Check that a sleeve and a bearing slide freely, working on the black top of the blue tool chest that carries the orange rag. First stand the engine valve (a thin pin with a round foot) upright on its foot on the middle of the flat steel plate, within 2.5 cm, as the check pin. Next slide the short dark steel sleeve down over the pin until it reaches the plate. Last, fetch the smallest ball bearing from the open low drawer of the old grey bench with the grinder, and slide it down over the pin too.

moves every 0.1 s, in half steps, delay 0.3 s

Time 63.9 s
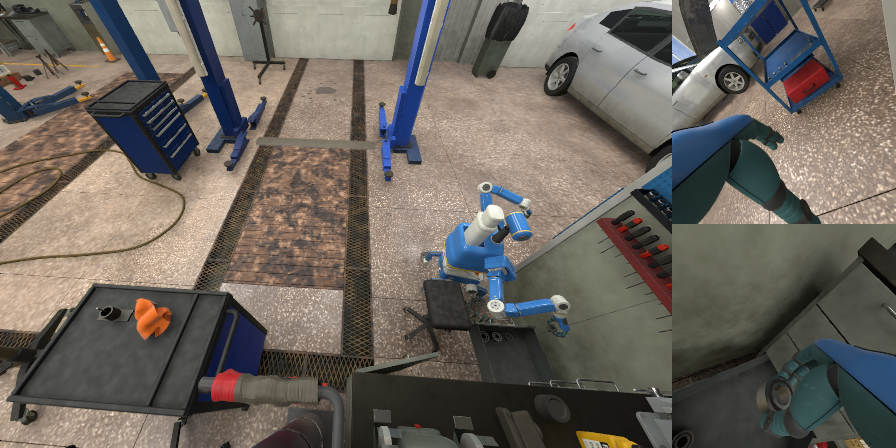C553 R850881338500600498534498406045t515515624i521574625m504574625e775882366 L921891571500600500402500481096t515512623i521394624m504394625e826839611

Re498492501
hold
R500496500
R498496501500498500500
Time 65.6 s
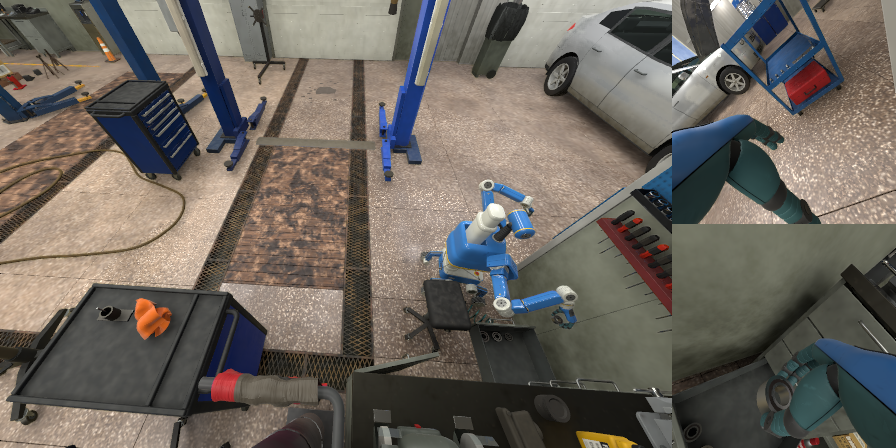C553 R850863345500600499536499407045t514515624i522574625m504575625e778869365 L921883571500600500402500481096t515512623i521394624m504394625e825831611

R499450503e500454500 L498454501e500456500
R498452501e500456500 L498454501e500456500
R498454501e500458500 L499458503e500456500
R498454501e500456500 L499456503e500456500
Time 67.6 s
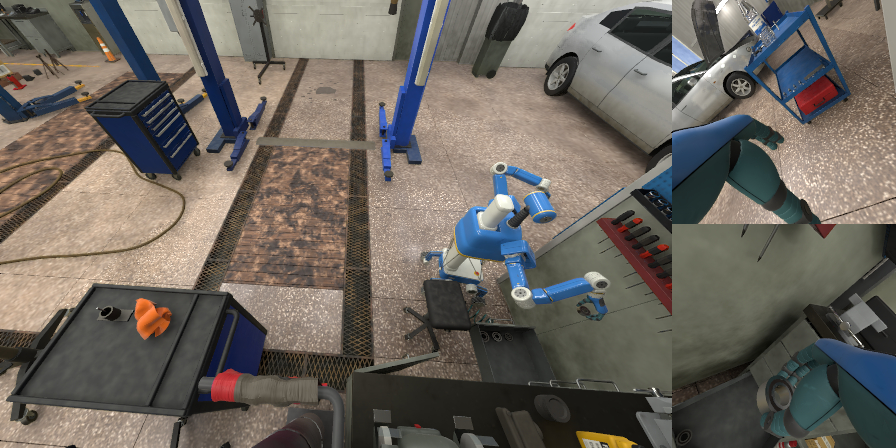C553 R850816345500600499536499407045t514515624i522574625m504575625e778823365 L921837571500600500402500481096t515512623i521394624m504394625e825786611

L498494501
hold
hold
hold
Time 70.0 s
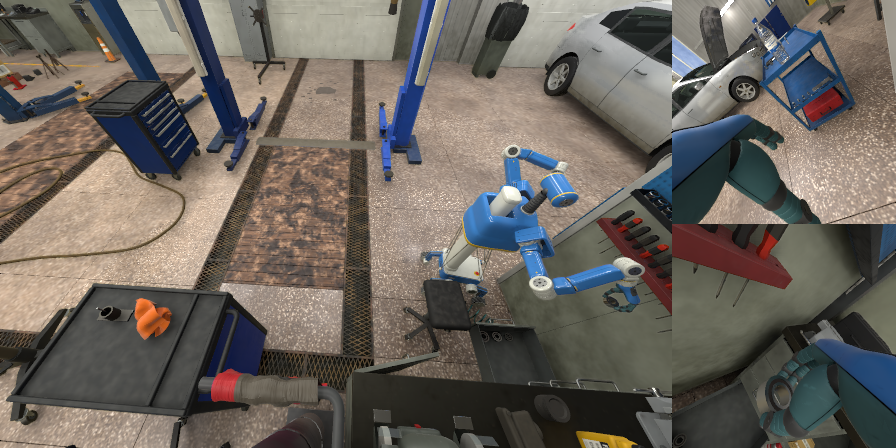C553 R850778345500600499536499407045t515515624i522574626m504575625e778786365 L921799571500600500402500481096t515512623i521394624m504394625e825749611

R499452503e500456500 L498454501e500456500
R498452504e500456500 L498454501e500456500
R497454502e500456500 L497458502e500456500
R498450501e500454500 L498454504e500454500
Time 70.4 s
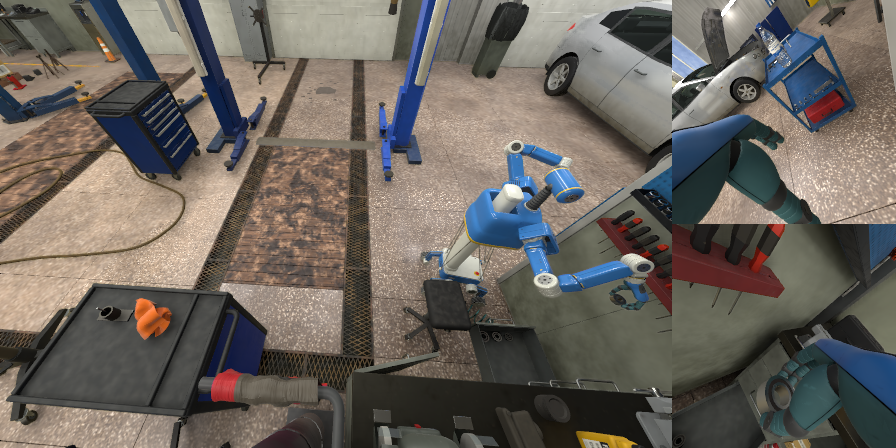C553 R850769345500600499536499407045t515515624i522574626m504575625e778777365 L921790571500600500402500481096t515512623i521394624m504394625e825740611

R499450503e500452500 L499452503e500454500
R499450503e500454500 L499452503e500456500
R498454504e500458500 L498456501e500456500
R497458502e497460499 L497462502e500456500
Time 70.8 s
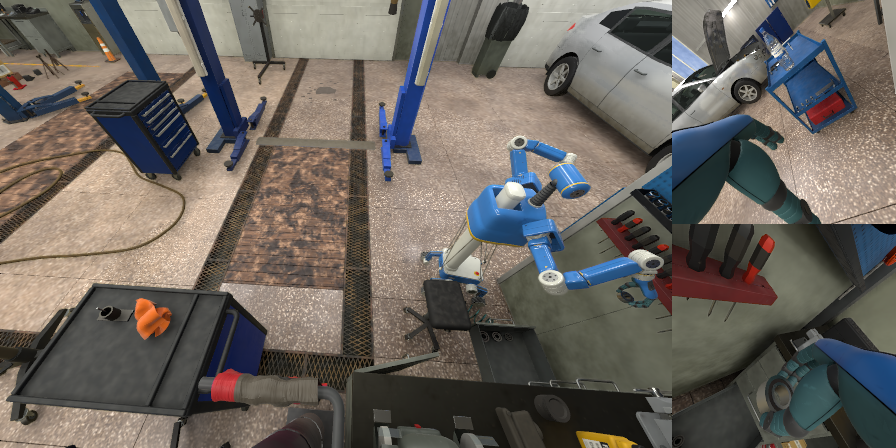C553 R850760345500600499536499407045t515515624i522574626m504575625e778768365 L921781571500600500402500481096t515512623i521394624m504394625e825731611

R497470502e494466501 L497472502e500460500
R498480501e496478500 L498482504e500474500
hold
hold
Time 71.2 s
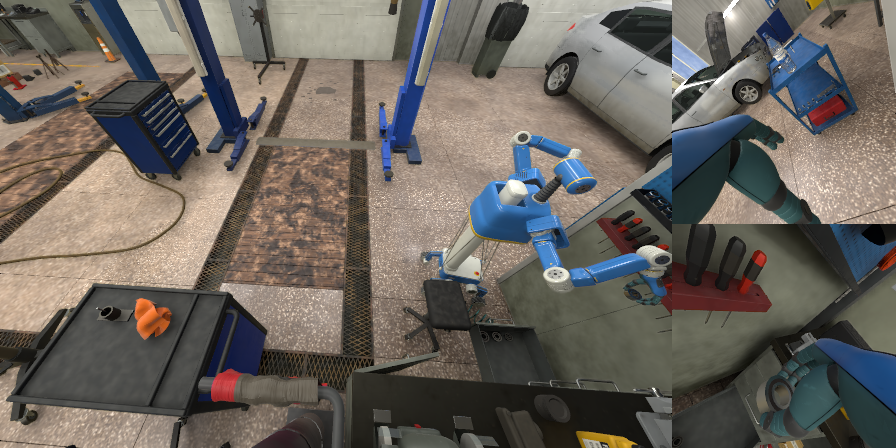C553 R850752345500600499536499407045t515515624i522574626m504575625e778759365 L921773570500600500402500481096t515512623i521394624m504394625e826722611

hold
hold
R498494504
hold
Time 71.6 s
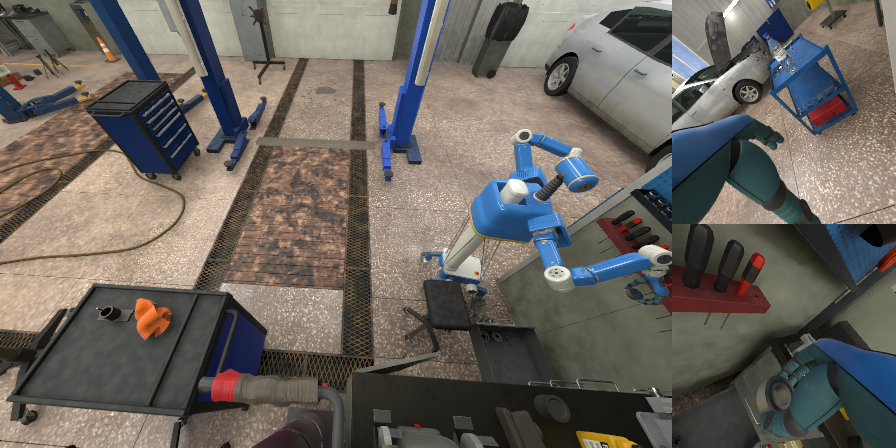C553 R850751345500600499536499407045t515515624i522574626m504575625e777757365 L921772571500600500402500481096t515512623i521394624m504394625e826719611

R498494504 B497505494
B492515485
B488523479
Rt501525495i498483496m501492498 B490520482
B496511492
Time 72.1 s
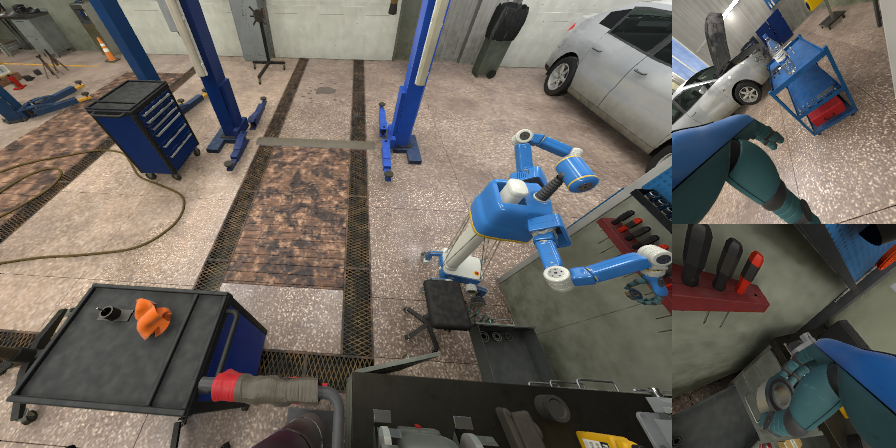C553 R848752345500600500535500406045t515515624i522574626m504575625e776757366 L922772570500600501402500482096t515512623i521394624m504394625e826719612

B501509499
B503517501
B505528501
B507539502
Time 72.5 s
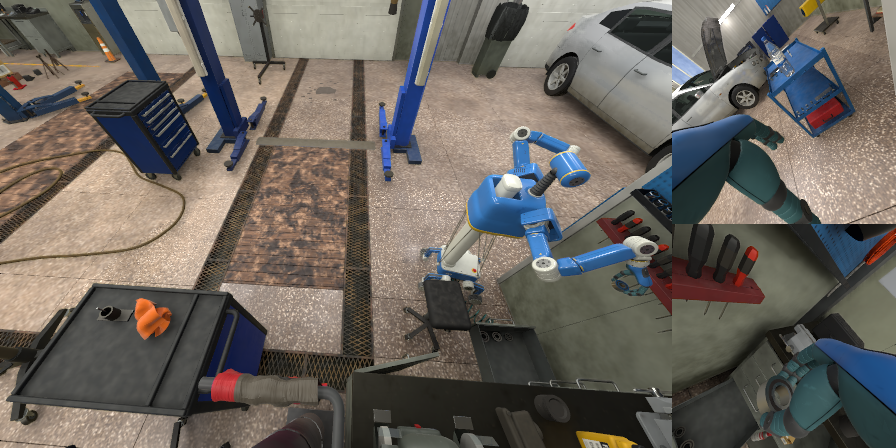C553 R839749355501600498531498405045t515515624i520574625m504575625e769757376 L922772576500600499401500486096t515512623i521394624m504394625e829719619

B509549502
B509558502
B510563502
B511567503
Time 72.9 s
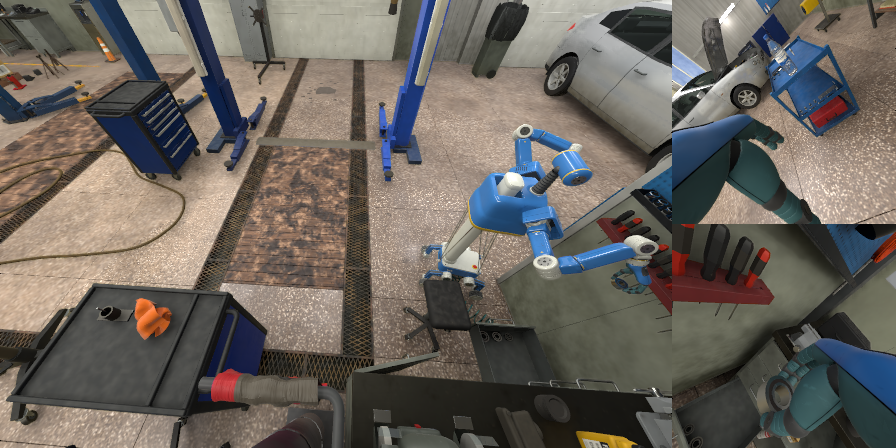C553 R845753361500600501532501405045t515515624i520574625m504575625e774757385 L927771583500600502401501485096t515512623i521394624m504394625e833719628

B511567503
B511566503
B511564502
B510561502
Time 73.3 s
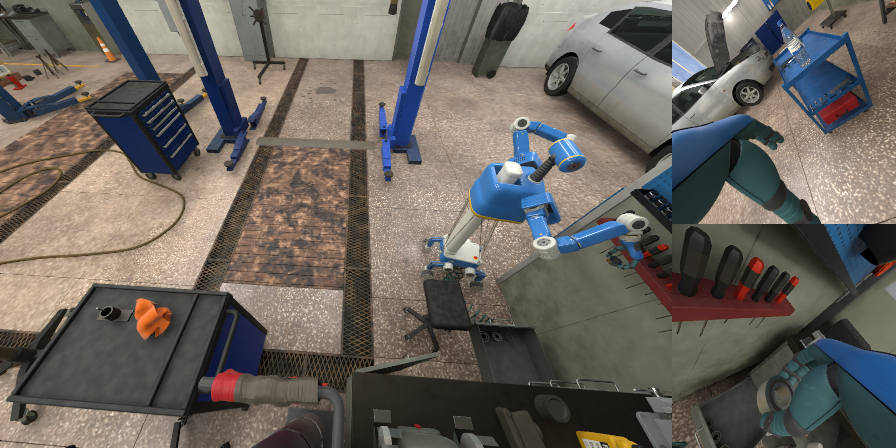C553 R859750391500600499532499405045t515515624i520574625m504575625e786756409 L939772613500600500401500485096t515512623i521394624m504394625e843719653

B509555502
B508548502
B507539502
B505529501
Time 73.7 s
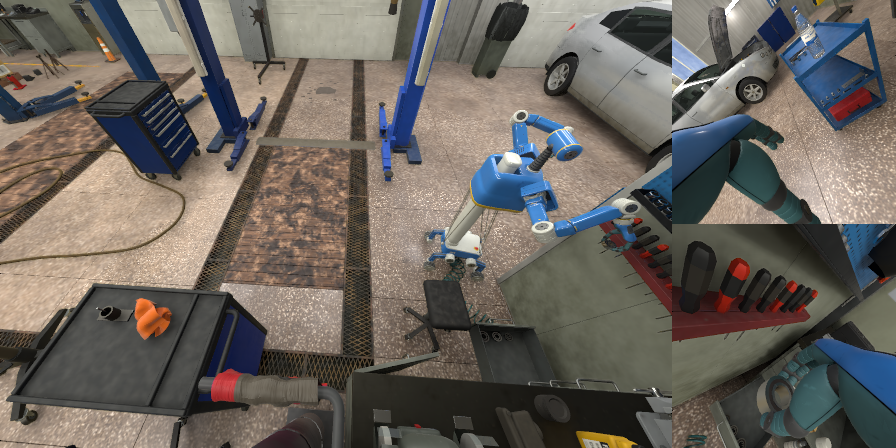C553 R870751415500600499533499406045t515515624i520574625m504575625e797757435 L949772638500600500401500484096t515512623i521394624m504394625e854719679

B503519501
B501508500
B498506500
B494513500
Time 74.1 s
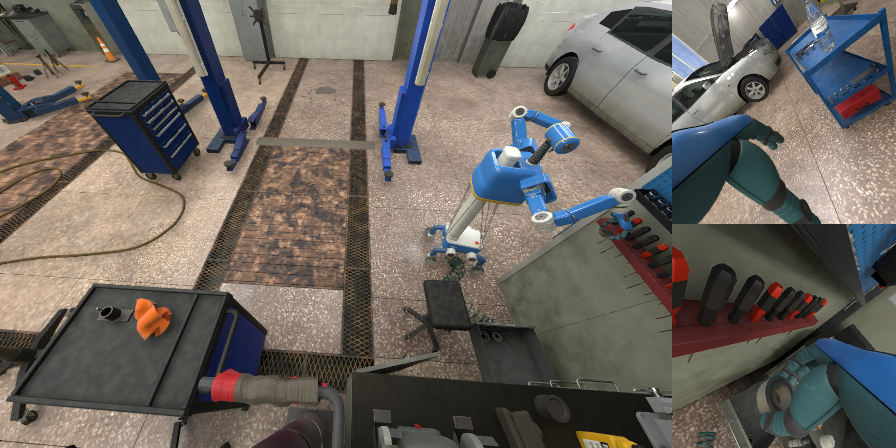C553 R877750430500600499533499406045t515515624i520574625m504575625e805757451 L955772654500600499401500484096t515512623i521394624m504394625e860719695

B489524500
B485535500
B481544500
R500480531497500499500 B478552500
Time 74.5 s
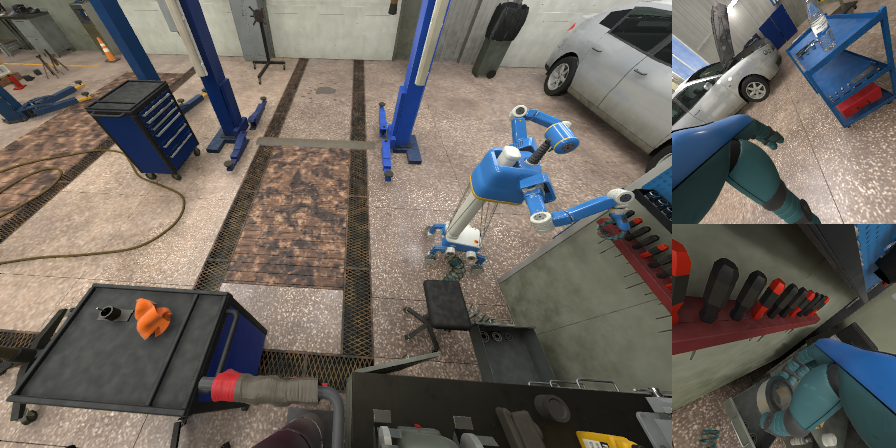C553 R877752431500600500533500406045t515515624i520574625m504575625e805757455 L954771655500600501401500484096t515512623i521394624m504394625e860719699

R501486521 L500502519 B475557500
B474560500
B473562500
B473562500
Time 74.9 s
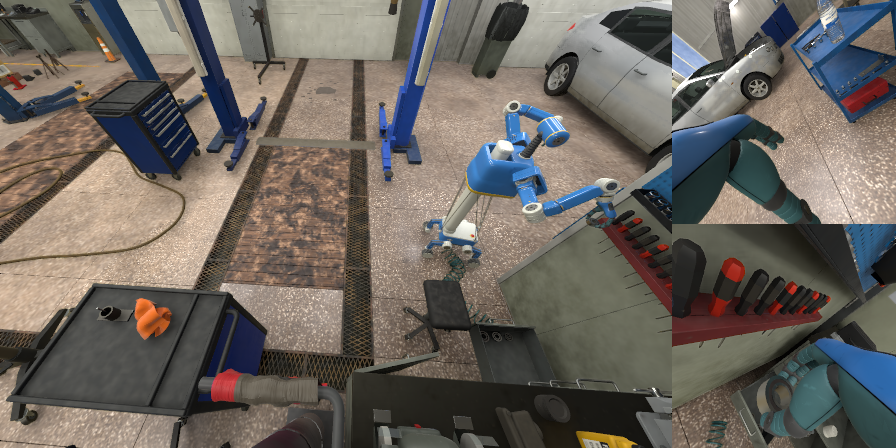C553 R873751455500600499533499406045t515515624i520574625m504575625e803756473 L951772678500600500401500484096t515512623i521394624m504394625e856719718

B473560500
B474558500
B476555500
B479548500
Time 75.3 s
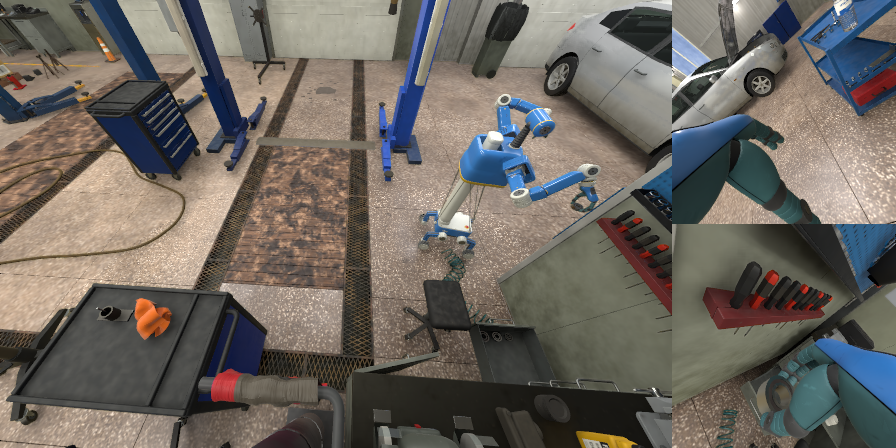C553 R868751483500600499533499406045t515515624i520574625m504575625e797756502 L946772707500600500401500483096t515512623i521394624m504394625e852719746

B482542500
B486532500
R498502489 B490522500
B495512501
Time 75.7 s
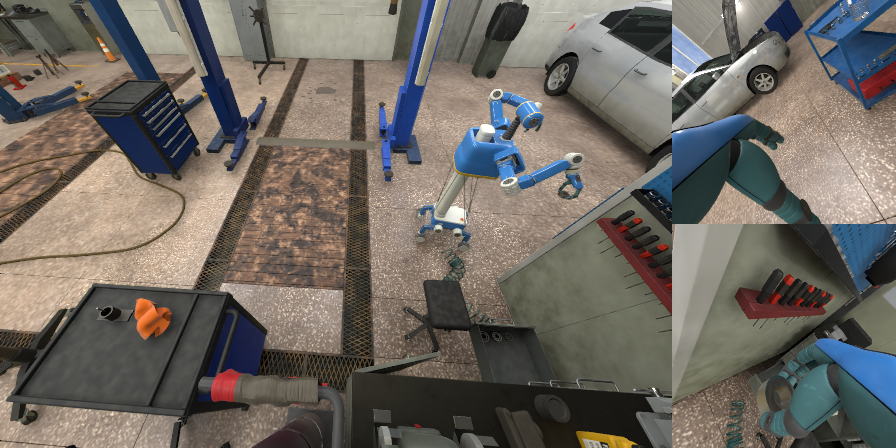C553 R864750508500600499533499406045t515515624i520574625m504575625e793757527 L941772731500600500401500484096t515512623i521394624m504394625e848719771

B496503500
B489498498
B478497497
B466498495
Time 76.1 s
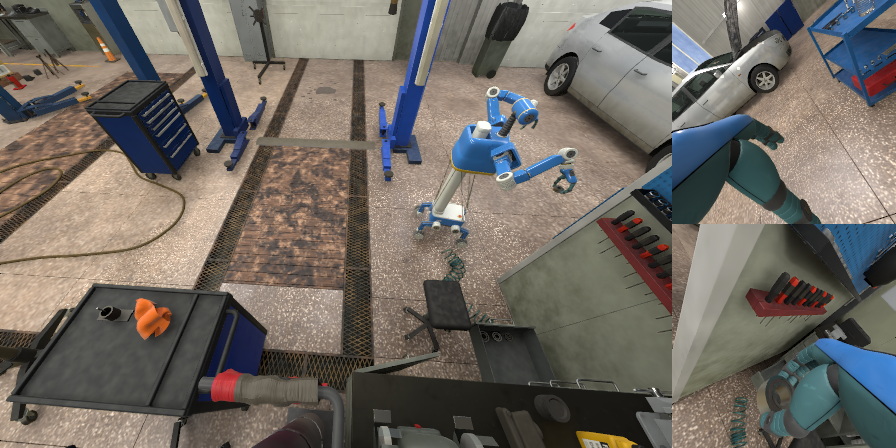C553 R862750517500600499533499406045t515515624i520574625m504575625e791757538 L940772741500600500401500483096t515512623i521394624m504394625e846719782

B455497493
B446496492
B440495492
B435495491
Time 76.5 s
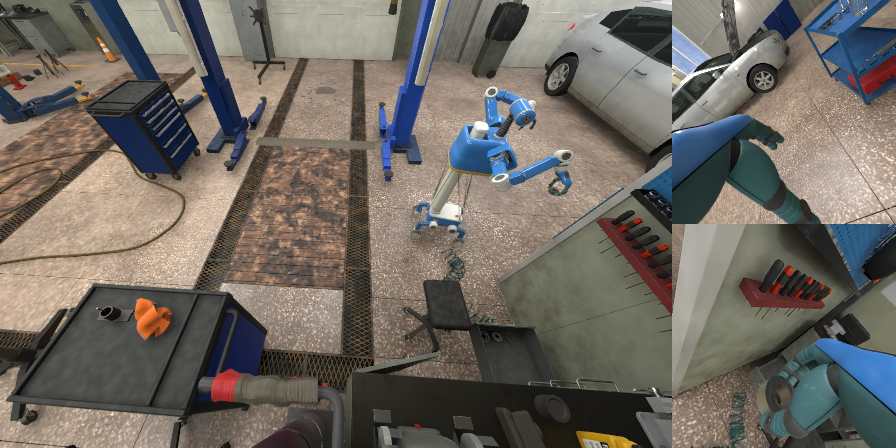C553 R851752515500600500532500405045t515515624i520574625m504575625e781757539 L931772738500600501401500485096t515512623i521394624m504394625e838719783

B434494490
B434494490
B437494491
B443495492
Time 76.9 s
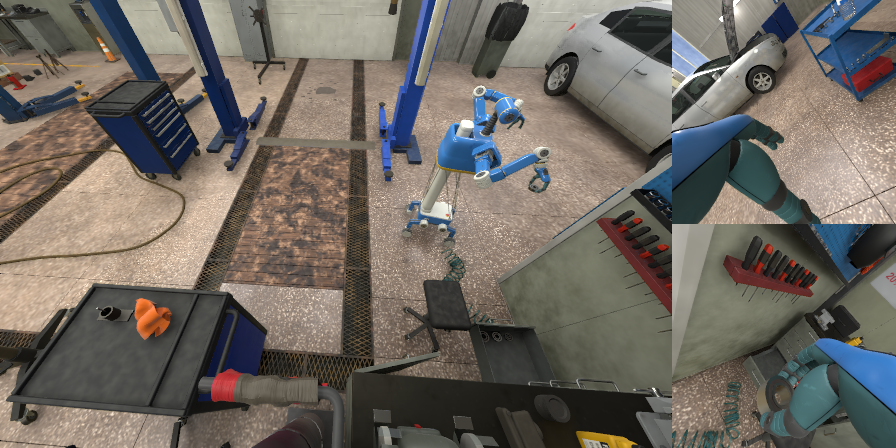C553 R820751520500600499530499405045t515515624i520574625m504575625e754757544 L906772741500600500401500487096t515512623i521394624m504394625e816719786

B449496493
B458497494
B469498495
B481498497
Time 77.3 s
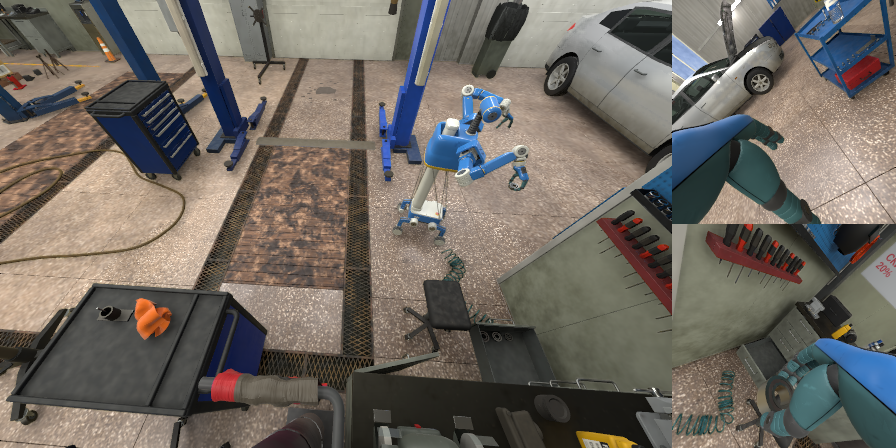C553 R790751524501600500527499404045t515515624i520574625m504575625e724757550 L881771742500600500401500490096t515512623i521394624m504394625e793719791

Rt500525495i500483496m500492498 B492499499
B498497499
B498494499
B495489498
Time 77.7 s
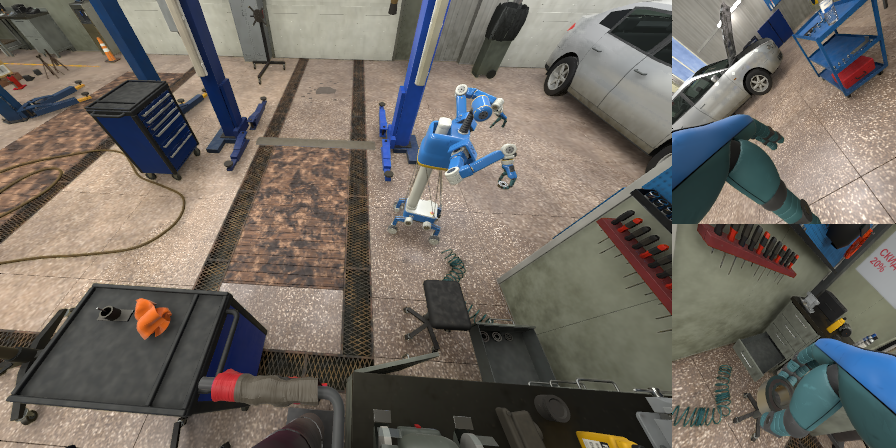C553 R776751526501600499526499403045t515515624i520574625m504575625e708757554 L870771744501600500400501491096t515512623i521394624m504394625e781719793

B492485497
B490480496
Rt503524495 B488476495
B486472494
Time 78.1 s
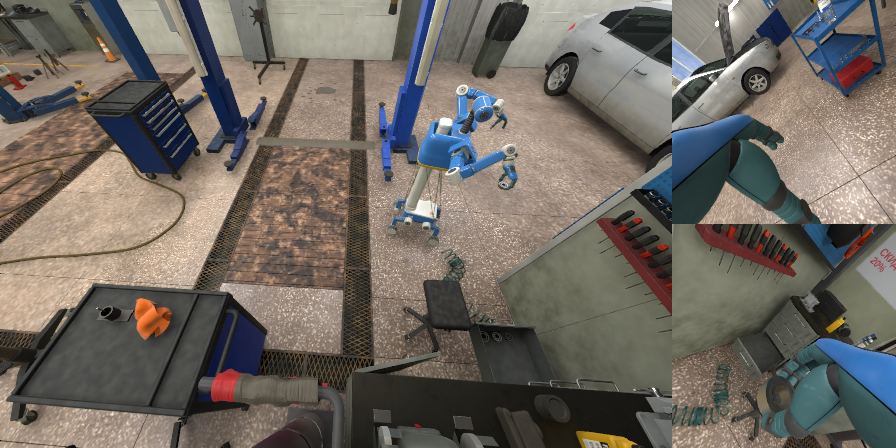C553 R777751525500600499526499403045t513515624i521574625m504575625e706757552 L871772742500600500400500491096t515512623i521394624m504394625e779719791

B483468493
B481465492
B479460491
B478457491
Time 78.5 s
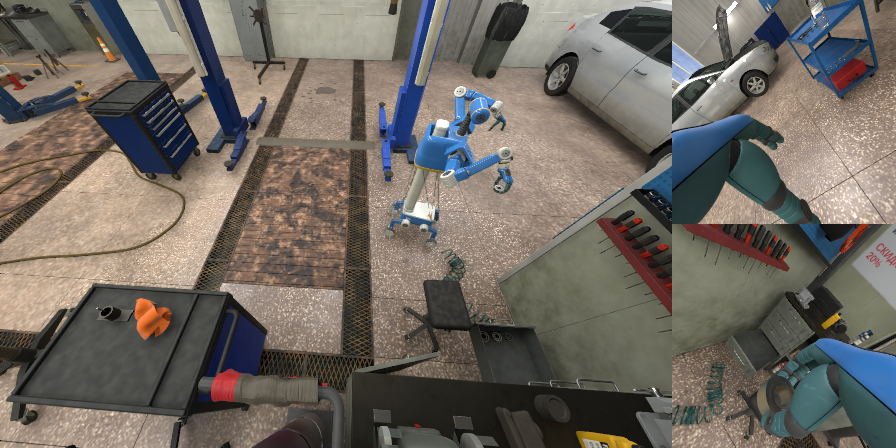C553 R764751515500600499524499403045t514515624i521574625m504575625e696757545 L862772730500600500400500493096t515512623i521394624m504394625e773719783

B476454490
B475451489
B473448489
B471445488
